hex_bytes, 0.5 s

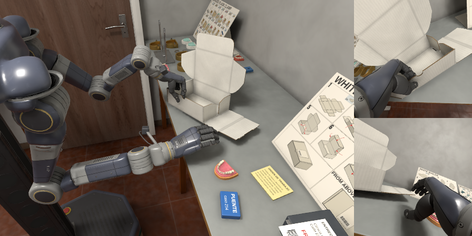R 80 546 566, 68 57 45, 63 -78 4, 57, tips 15 11 124, 21 83 125, 4 83 125, -12 84 122, -28 86 110. L -6 527 793, 15 98 -15, -83 4 -56, 0, tips 15 -40 124, 22 -52 125, 6 -51 125, -11 -43 56, -22 -42 51. Base. Camera 598, -2 62 78, 100 3 0

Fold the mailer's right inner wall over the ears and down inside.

8068007FE8008008006778008008008008008008008008008008008008008008007337FE6FC805B297EAFFF800800800800800800800800800800800800800800800800800800
